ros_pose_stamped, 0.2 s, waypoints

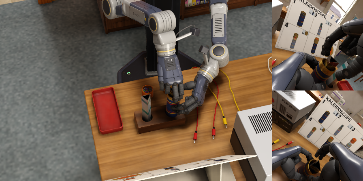R 578 -13 163, 0 -1 -100, 98 17 -1, 52, tips 15 13 124, 24 80 126, 7 81 125, -10 40 66, -22 39 60. L 580 -13 97, 17 -91 -37, -98 -18 0, 36, tips 16 -21 124, 25 -70 125, 6 -72 125, -10 -43 56, -22 -42 51. Base. Camera 1470 -126 1311, -62 -1 -79, 4 100 -4
right_pose: {position: {x: 0.5784, y: -0.0133, z: 0.1633}, orientation: {x: -0.643, y: -0.766, z: 0.003, w: 0.000}}
right_gripper: {position: 0.0524}
right_thumb: {thumb_x: 0.0149, thumb_y: 0.0131, thumb_z: 0.1243}
right_index: {index_x: 0.0241, index_y: 0.0800, index_z: 0.1255}
right_middle: {middle_x: 0.0068, middle_y: 0.0808, middle_z: 0.1254}
right_ring: {ring_x: -0.0103, ring_y: 0.0402, ring_z: 0.0658}
right_little: {little_x: -0.0216, little_y: 0.0394, little_z: 0.0595}
left_pose: {position: {x: 0.5802, y: -0.0128, z: 0.0970}, orientation: {x: 0.637, y: -0.530, z: 0.430, w: 0.358}}
left_gripper: {position: 0.0356}
left_thumb: {thumb_x: 0.0155, thumb_y: -0.0207, thumb_z: 0.1243}
left_index: {index_x: 0.0247, index_y: -0.0704, index_z: 0.1254}
left_middle: {middle_x: 0.0061, middle_y: -0.0720, middle_z: 0.1252}
left_ring: {ring_x: -0.0104, ring_y: -0.0431, ring_z: 0.0556}
left_little: {little_x: -0.0219, little_y: -0.0416, little_z: 0.0507}
base: {forward: 0.0000, left: 0.0000, turn_left: 0.000}

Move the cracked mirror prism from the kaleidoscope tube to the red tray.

right_pose: {position: {x: 0.5783, y: -0.0132, z: 0.1635}, orientation: {x: -0.643, y: -0.766, z: 0.003, w: 0.000}}
right_gripper: {position: 0.0347}
right_thumb: {thumb_x: 0.0149, thumb_y: 0.0236, thumb_z: 0.1243}
right_index: {index_x: 0.0241, index_y: 0.0695, index_z: 0.1255}
right_middle: {middle_x: 0.0068, middle_y: 0.0703, middle_z: 0.1254}
right_ring: {ring_x: -0.0103, ring_y: 0.0401, ring_z: 0.0657}
right_little: {little_x: -0.0212, little_y: 0.0395, little_z: 0.0593}
left_pose: {position: {x: 0.5802, y: -0.0126, z: 0.0970}, orientation: {x: 0.637, y: -0.529, z: 0.430, w: 0.359}}
left_gripper: {position: 0.0206}
left_thumb: {thumb_x: 0.0185, thumb_y: -0.0558, thumb_z: 0.1122}
left_index: {index_x: 0.0225, index_y: -0.0536, index_z: 0.1205}
left_middle: {middle_x: 0.0052, middle_y: -0.0537, middle_z: 0.1183}
left_ring: {ring_x: -0.0102, ring_y: -0.0426, ring_z: 0.0557}
left_little: {little_x: -0.0215, little_y: -0.0416, little_z: 0.0507}
